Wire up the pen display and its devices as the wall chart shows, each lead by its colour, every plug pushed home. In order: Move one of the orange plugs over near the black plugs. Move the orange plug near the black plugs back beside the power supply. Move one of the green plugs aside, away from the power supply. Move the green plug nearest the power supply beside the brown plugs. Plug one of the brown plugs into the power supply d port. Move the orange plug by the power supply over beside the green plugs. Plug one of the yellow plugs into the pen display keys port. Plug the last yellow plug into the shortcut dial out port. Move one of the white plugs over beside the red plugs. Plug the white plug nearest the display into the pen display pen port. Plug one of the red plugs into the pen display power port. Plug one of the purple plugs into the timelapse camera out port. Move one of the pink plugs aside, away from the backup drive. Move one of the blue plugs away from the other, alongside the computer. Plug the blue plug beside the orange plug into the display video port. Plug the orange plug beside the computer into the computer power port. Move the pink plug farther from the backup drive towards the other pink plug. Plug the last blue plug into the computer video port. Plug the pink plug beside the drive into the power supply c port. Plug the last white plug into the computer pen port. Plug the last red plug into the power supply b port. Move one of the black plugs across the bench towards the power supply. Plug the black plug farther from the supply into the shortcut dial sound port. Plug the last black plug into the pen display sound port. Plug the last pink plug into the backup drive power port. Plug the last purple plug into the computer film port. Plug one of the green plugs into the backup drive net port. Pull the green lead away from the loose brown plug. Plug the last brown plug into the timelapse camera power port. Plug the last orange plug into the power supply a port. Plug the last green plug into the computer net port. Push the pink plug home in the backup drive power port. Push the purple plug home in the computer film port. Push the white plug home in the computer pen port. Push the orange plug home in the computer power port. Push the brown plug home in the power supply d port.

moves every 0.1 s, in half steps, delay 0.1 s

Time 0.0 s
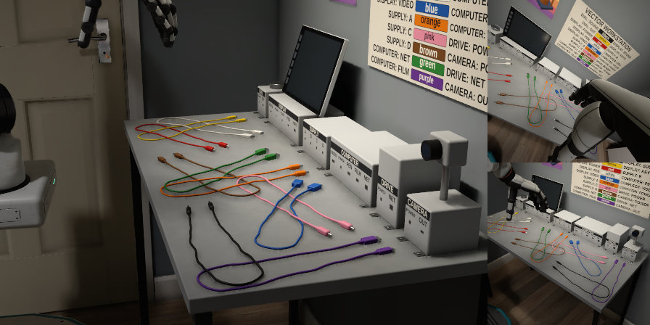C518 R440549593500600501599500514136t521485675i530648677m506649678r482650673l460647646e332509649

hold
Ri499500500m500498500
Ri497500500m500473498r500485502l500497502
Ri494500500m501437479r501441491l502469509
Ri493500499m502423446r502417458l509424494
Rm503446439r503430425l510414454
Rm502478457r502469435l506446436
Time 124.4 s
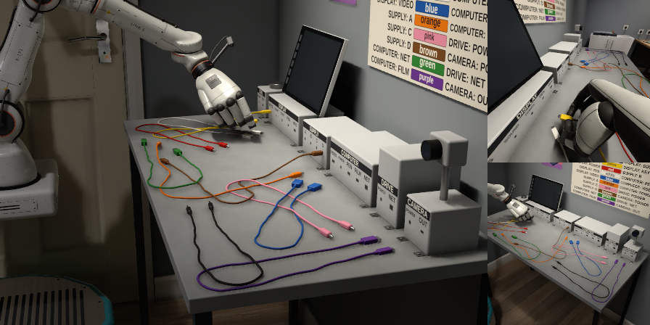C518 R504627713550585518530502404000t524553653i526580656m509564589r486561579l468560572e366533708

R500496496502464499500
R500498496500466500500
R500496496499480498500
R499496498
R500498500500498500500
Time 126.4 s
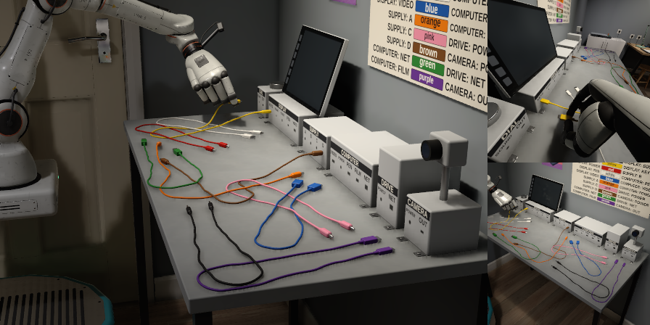C518 R490623757545589509518501402000t524553654i527580656m509564589r486562579l468560572e372539727

R488508533501508502500
R493504517501504502500
hold
Rt504518491i503482489
Rt503514494i502485492m500501499r499500499
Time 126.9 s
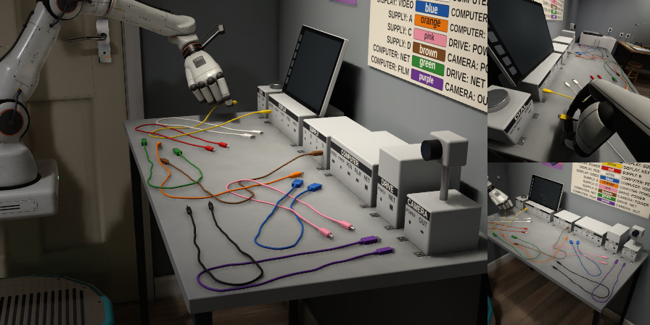C518 R488625764544590507513501401000t524553654i527580656m509564589r486562579l468560572e374541730

Rt503509496i501489494m500501498r499501498l500500499
R507500501t502508497i500491495m500501499r500500499
R541506508499504503500l501500500
R568514513498508505500m500500501
R567516511499506507500t502510496i502490495r500500501
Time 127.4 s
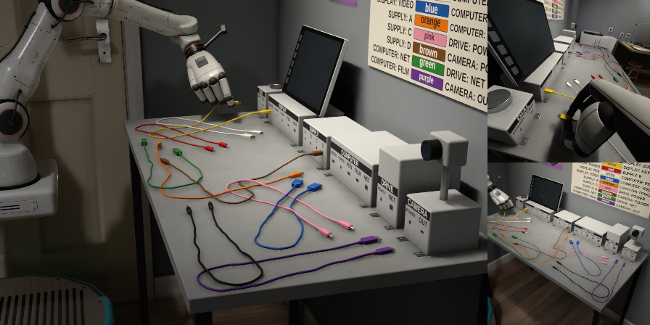C518 R494626765543590506511501401000t525552654i526580656m509565588r486562578l468560571e381547734

R549510507499504503500t502512494i502488493m500499501
R534504504500504500500t503515493i503486492
R522504504500502500500t502517492i503484491
R512500501t503518491i504482490
Rt503520490i504481489
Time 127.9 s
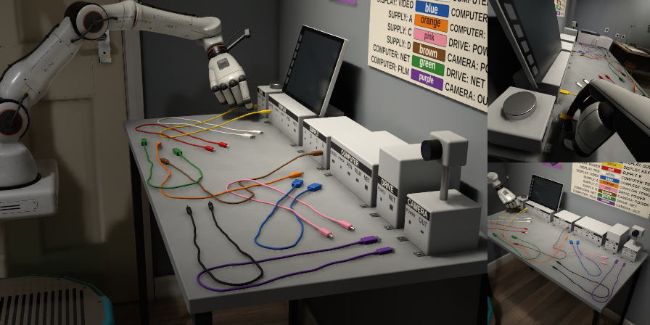C518 R505629767539592503507500400000t525553654i526580656m509564589r486562579l469560572e390557739

Rt502516492i503484491r499500499
Rt502511495i502489494m500501498r499501498l500500499
R499498498501498497500t502508497i502491496
R502496499502492495500m500500499r500500499l501500500
R504496498501486493500m500500501r500500501
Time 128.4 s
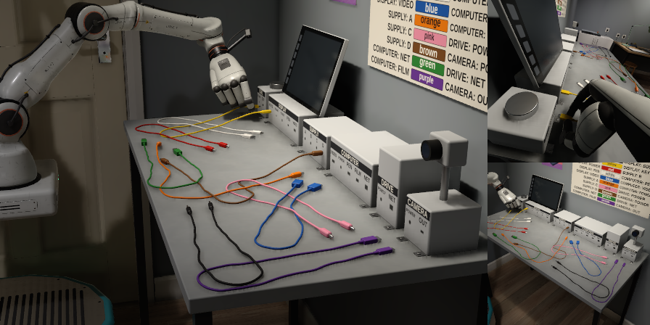C518 R505629767541591504509500400000t526552654i526580657m509565587r485562578l468560571e389555738

R504494498501484493500t501510495i502490494l501500501
R504496498502486495500t501512494i502488493m500500501r500500501
R501496497503490496500t501514493i502486492
Rt502513494i502487493
Rt502511495i502489494r500500499
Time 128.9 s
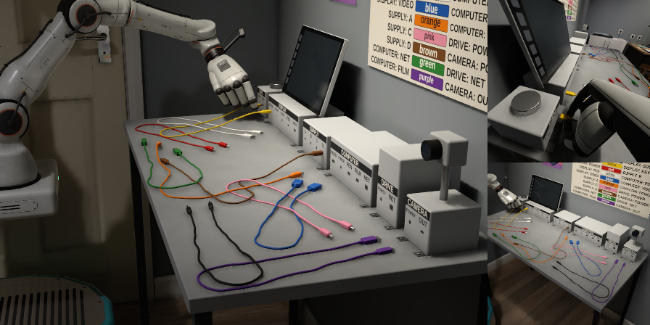C518 R507628768544589510520501402000t525552654i526580656m509564588r486562579l468560572e385550735

Rt502509497i502491496
R500498500i502491495
R507498501t501509496
R514498501
hold
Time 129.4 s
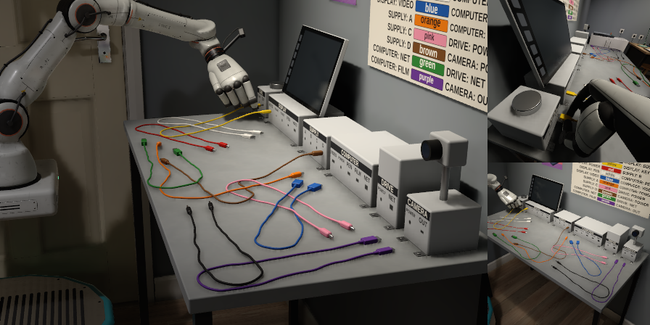C518 R508628768544589510520501402000t525552654i526581656m509564588r486562579l468560572e386552735

Rt502511495i502488494r500500501
Rt503513495i502486493
Rt504515494i503485492
Rt504518492i504482490
R505496502t504520490i504480488
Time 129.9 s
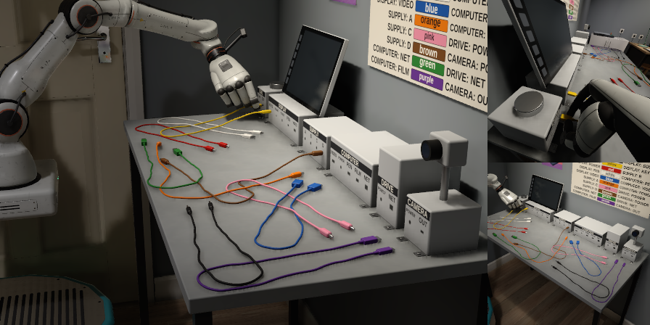C518 R508628768544589510520501402000t524553654i526581656m509564588r486562579l468560572e386552735

hold
R505496502
Rt505518491
hold
hold
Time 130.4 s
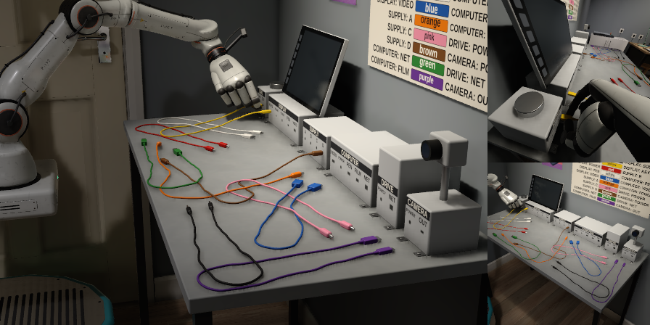C518 R509628768544589510520501402000t524554653i527581656m509564588r486562579l468560572e387552736

R506496506
R507496508
hold
hold
R508498507
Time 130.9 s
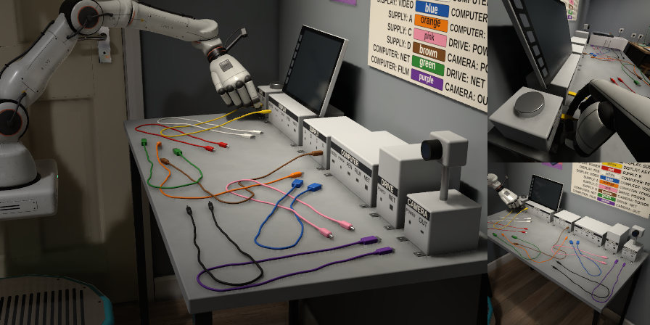C518 R509628768545589510519501402000t524554653i527581656m509564588r486562579l468560572e387552736

R510498510
Rt504519491i503480489
hold
hold
hold
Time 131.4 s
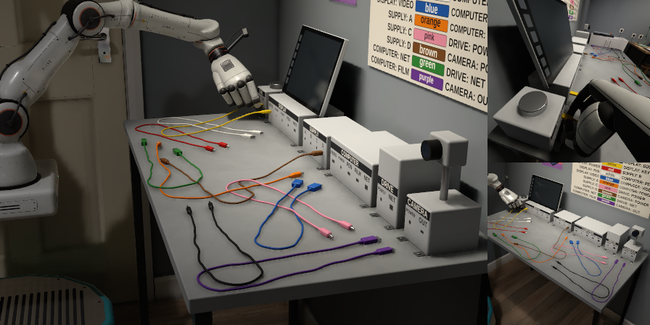C518 R510628769544589510519501402000t524554653i526581656m509564588r486562579l468560572e388553737

R504496500
R506494499
hold
hold
hold
R505496502
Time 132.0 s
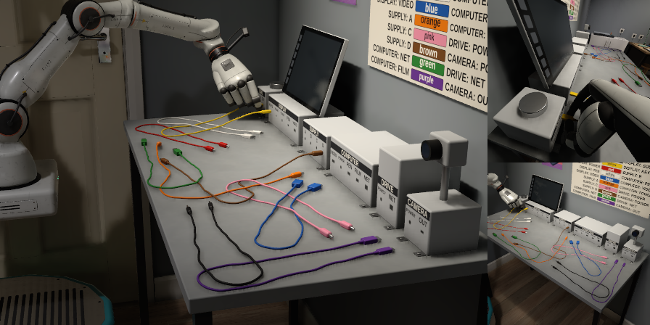C518 R510628769544589510520501402000t523554653i526581656m509564588r486562579l468560572e388553736

R508496502
hold
hold
R503496501t503514494i503484492
R499498498t501505498i501494498
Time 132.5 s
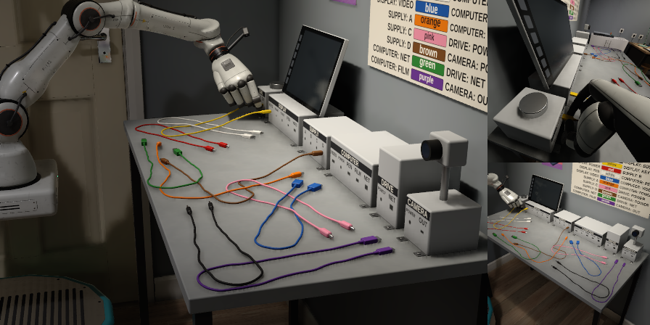C518 R510628769545589510520501402000t522554653i526581656m509564588r486562579l468560572e388553736

Rt500499500i500501500
hold
Rt500499499i500501499
Rt501498499i500501499
Rt501496500i500503499
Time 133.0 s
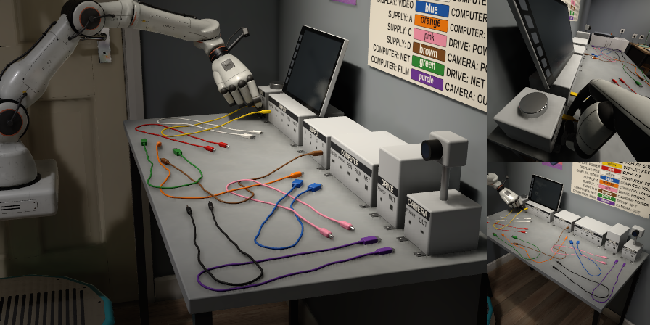C518 R510628769544589510520501402002t522551653i525584656m509564588r486562579l468560572e388553736

Rt501496500i500503500
Rt500498500m500500501r500500501l500500501
Rt501499501m500499507r500500504l500499502
Rt501499501m500497510r500497508l501497507
Rm500497511r500494507l502497509
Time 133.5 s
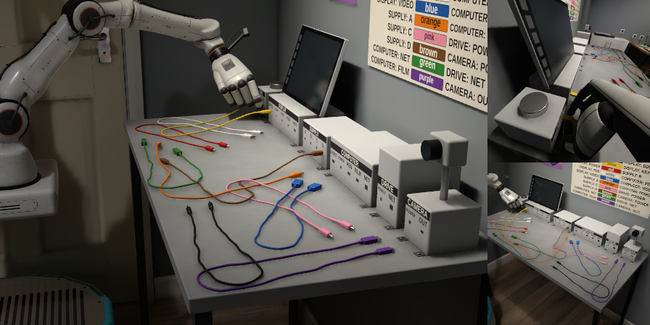C518 R510628769544589510520501402006t523547654i525587656m509563595r486561584l468558575e388553736

Rt501499501m499500508r500497507l501499505
Rm499500506r500499506l500500502
R489484497t501497500i499503500l500500502
R463454490498502501500m500500503r500500503
R439432480497504504500t500498500l500500502
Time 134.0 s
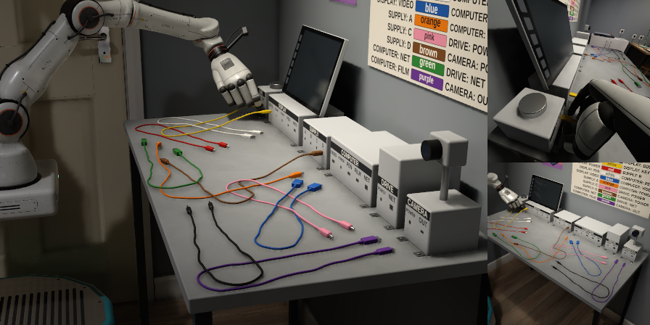C518 R507624768544589509520500402010t524545654i525589657m509561605r486557593l469557582e385550735

R423442462498508505500l501499502
R429466440498518505500
R457486416499532503500
R484496399499542503500l500500501
R498502392499544503500
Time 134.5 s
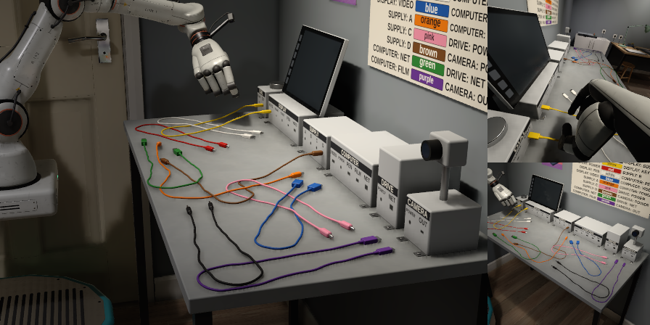C518 R493615751543590500499501400011t524544655i525590657m509562605r486557594l470556584e377542728

R500504391499546503500
R501510393499546503500
R501516402498542501500
R501522418498536501500
R501522434498528501500
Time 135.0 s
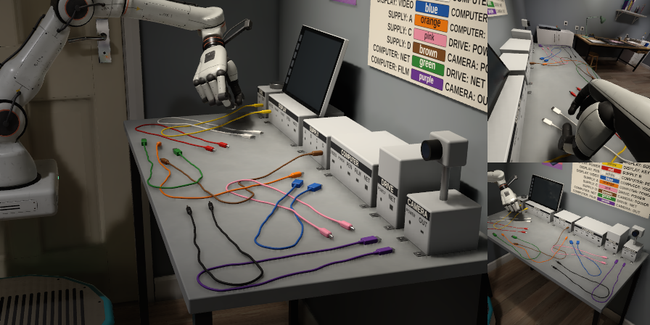C518 R494619724539591484461501408011t524544655i525590657m509562605r486557594l469556585e385546723

R500518450498520501500
R500512466498514501500
hold
hold
hold
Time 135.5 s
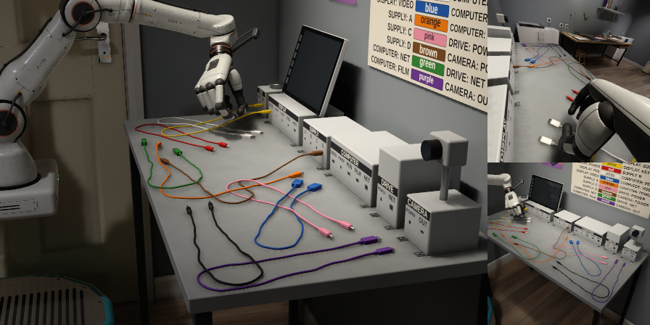C518 R494622716537591480451500413011t524544655i525590657m509562605r486557594l469556585e389548722

hold
R515522485501510497500
R528542476503518496500
R528550476504516498500
R517538484504510498500
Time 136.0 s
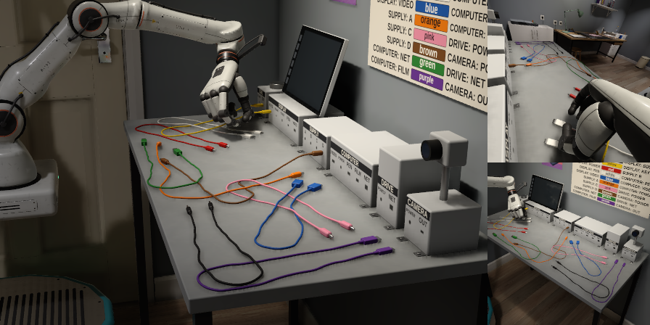C518 R499629713536591477443501418011t524544655i525590657m509562605r486557594l469556585e396554722

R507528492501504497500
R502522495
R499516498
R497512499
R497508499
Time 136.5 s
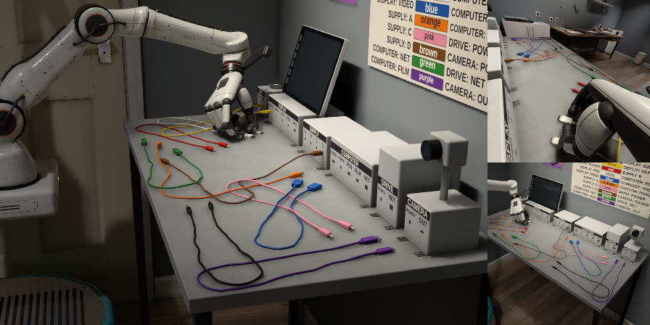C518 R500634712537590477442503419010t525545654i525590657m509562605r486557594l469556585e398556722

hold
Rt499499501
hold
Rt499501501i500497500
Rt499504501i501495500
Ri501495500
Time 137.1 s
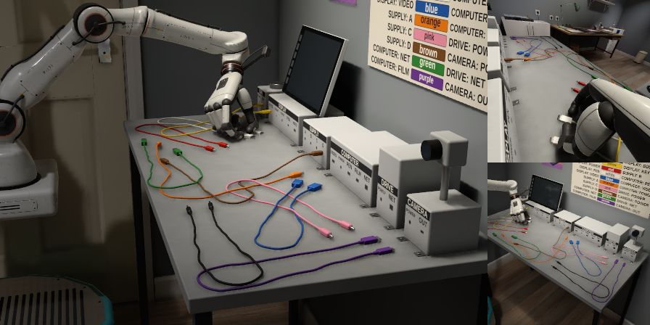C518 R500634712537590478442504419008t525546654i525588657m509562605r486557594l469556585e397556722

Rt499503500i501495500
Rt499503500i500495500
Ri500495500
Rt499503501i500498500
Rt499502499i501496498m500500499
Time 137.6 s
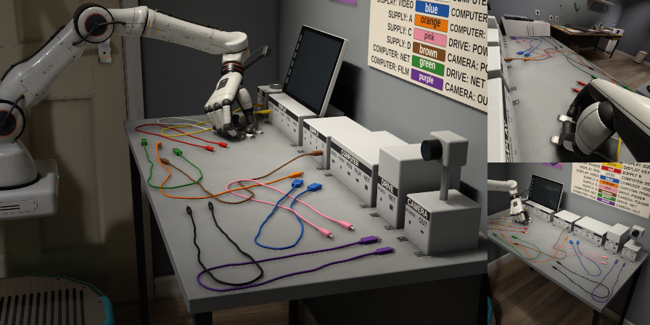C518 R500635712537590478442503419002t526549655i526582657m509562605r486557594l469556585e397556722

Rt500510495i502489494m500500496r500501497l501500497
Rt501517490i504482489m500500495r500500496l501501496
Rt501519490i504481489m500500495r500500496
Rt501521490i502480488m500500495r500500496l501501496
Rm500500496r500500496
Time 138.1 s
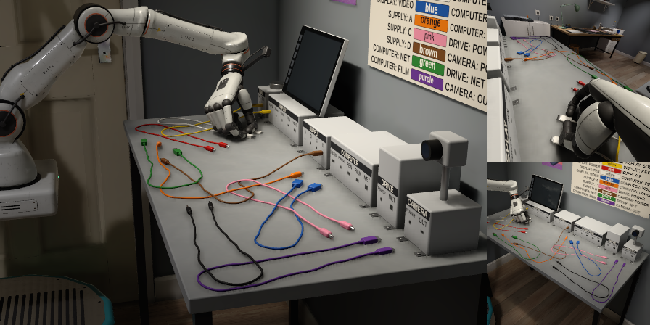C518 R500635712537590477442503419000t526550654i526581657m509562599r486557589l470557580e398556722

Rm500500496r500500496l500501497
Rm500500496r499501496l500501497
R497500495500502500500m500500496r499501496l500501497
R493474483500508500500m500500496r500501496l500501497
R487448468498516501500
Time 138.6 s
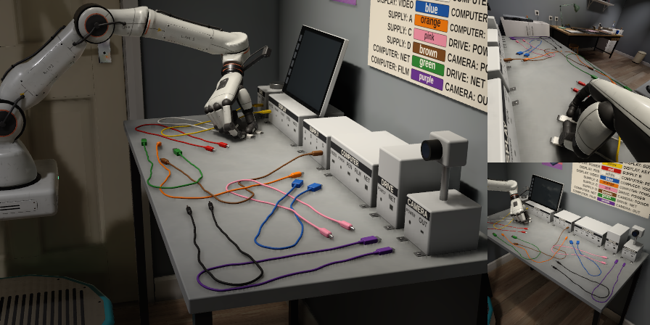C518 R500633710536590476440503420000t525550654i527581657m509562592r486558583l469559575e398556722

R485454451500526500500t502518491i502481489m500501497r500502497l500501497
R483486439501532502500t503520489i503479487m500502498
R484508432501532502500r499502499
R488514436500528500500t504520489r499502499
R498520451498518501500i502480487
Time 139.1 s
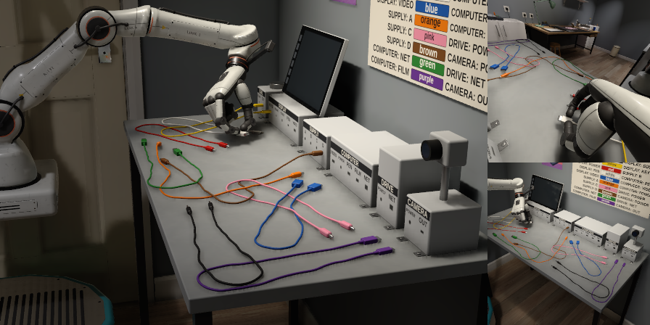C518 R496629694528591468421503439001t523550655i526581657m509564589r486560580l469560572e402558715

R508522468498508501500
R510522481
R507514487t505518491i503484491m500501499
R502506495t504514493i501488494m500501498r500501498l500501499
Rt504510495i500491495l500500499
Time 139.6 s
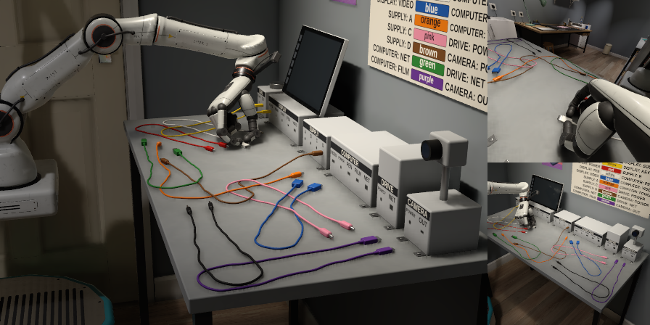C518 R498634689526590467419502441001t524550655i528580657m509565588r486561579l469560572e405562714

Rt503510495r500501499
R498502501t503513493i501489494m500500501l501499501
Rt502511495i501491496r500500501
R499500498t501504499i501497499m500500501r500499500l500501500
R499498498t500499500i500501500m500500499r500500499
Rt500498500l500500499
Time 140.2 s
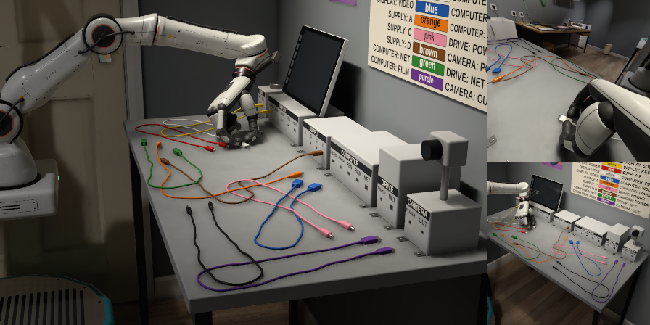C518 R498634689527590467419502441002t526549655i526580657m509565588r486561578l468561571e405562714

R499498498t500497500i500503500
Rt500497500i500503500
Rt499495500i499507500m500498505r500498503l501499502
Ri499507500m500497510r500497509l502497507
Rt499498500i499505500m500497511r500498507l502495507
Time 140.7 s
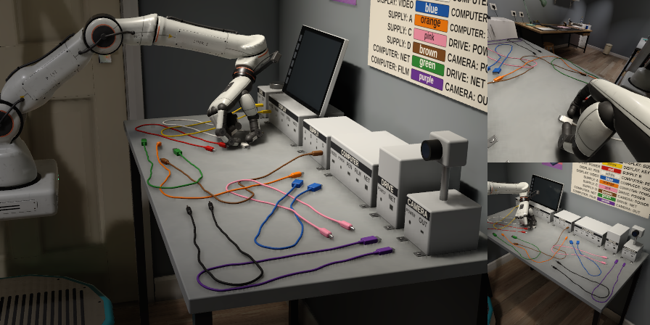C518 R498634689527590467419502441010t525544655i525588657m509562592r486559581l469558573e405562714

Rm500499510r500498509l501498508
R498484501t500502500i500499500m500500508r500499507l500499504
R499438510499498498500i500498500m500501505r500499507l501499503
R500406530496492497500m500501503r500500503l501500502
R499420566493484495500r500500502l501500503
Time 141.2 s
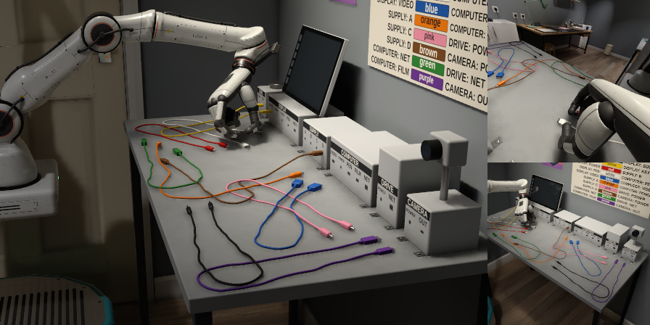C518 R498622692529590467421503439009t525545655i525588657m509562604r486557593l470555582e403559715

R502454597490478494500
R503482614486472491500m500500501l500500502
R503502612488472491500
R502518597491478491500
R502526576493482492500
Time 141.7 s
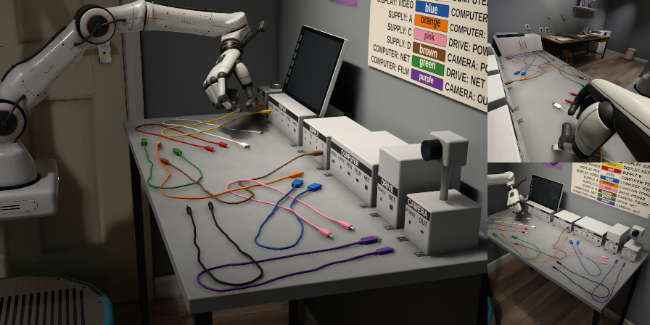C518 R500618719542584466437501423009t525545655i525588657m509562605r486557594l470555584e397557727

R501526556495484496500
R501516536498490496500
R500506513
R499500503502498499500
hold
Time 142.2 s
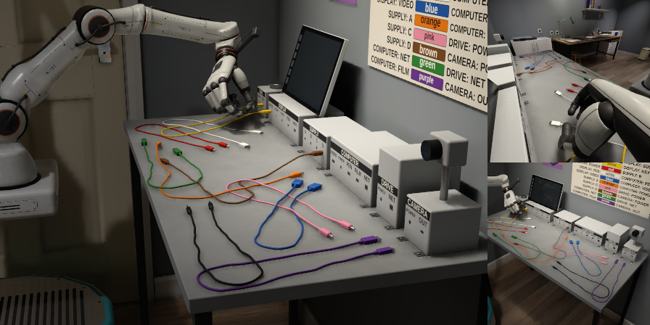C518 R500622728547582467443500418009t525545655i525588657m509562605r486557594l470555584e395558732

hold
R515518478503494501500
R533538460505490502500
R533544460505490502500
R521536475504494500500
